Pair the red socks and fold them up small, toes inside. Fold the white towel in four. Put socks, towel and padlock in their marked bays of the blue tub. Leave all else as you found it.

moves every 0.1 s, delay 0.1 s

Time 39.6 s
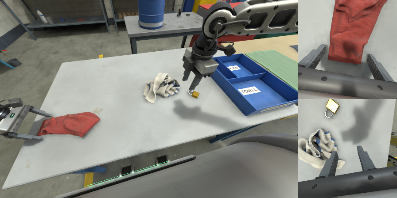C554 R543576323500600500529500404046e608508294 L382613292533594506517500401080e372532224 E486554

L501501500
L502501499500500500490
L502501499500500500490
L502501499499500500490
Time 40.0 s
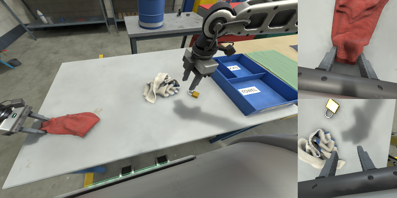C554 R543576323500600500529500404046e608508295 L382613292533594506517501401050e372532223 E486554

L502501500499500499490
L502501500500500499490
L502501500500500500500
hold
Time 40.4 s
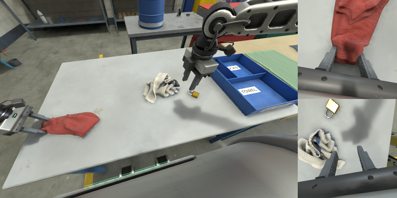C554 R543576323500600500529500404046e608508295 L383613292534594506517500401050e372532224 E486554

L502501500
L501501499499501500490
L501501499499501500490
L500501500500500500490
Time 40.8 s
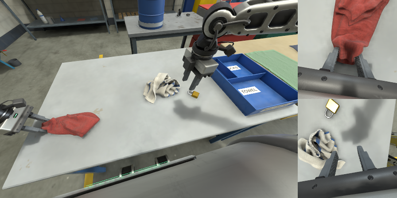C554 R543576323500600500529500404046e608508295 L383613292533594506517500401030e372532224 E486554

L500501500500500500490
L500501499500500500490
L500501499499500500490
L500502499499500500490
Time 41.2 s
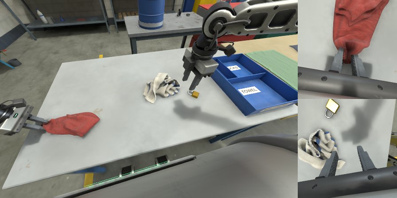C554 R543576323500600500529500404046e608508294 L383613292533594506517501401011e372532223 E486554

L500502500499500500494
L500501499500500500495
hold
hold
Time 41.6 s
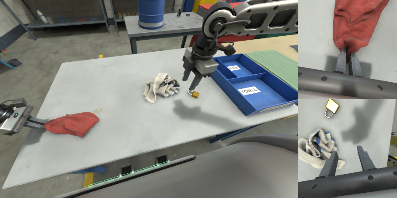C554 R543576323500600500529500404046e608508294 L384613292533594506517500401008e372532223 E486554

hold
hold
L503497500499500502500
L507492501498500506500e499494499
L511485502498500511500e499492498
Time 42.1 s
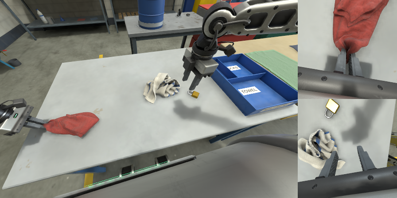C554 R543576323500600500529500404046e608509294 L384612292531595505517500401008e372531223 E486554

L515479502498501514500e500493499
L517475502498501516500e500493501
L518474502498501517500e501492508
L519474502498501518500e502491515
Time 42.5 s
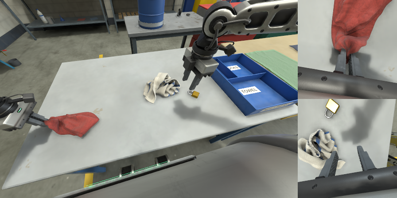C554 R543576323500600500529500404046e608508295 L391603293511599503516501401008e372528224 E486554

L519476502497500517500
L519480502497500517500
L519485502497501517500
L519492502497501517500
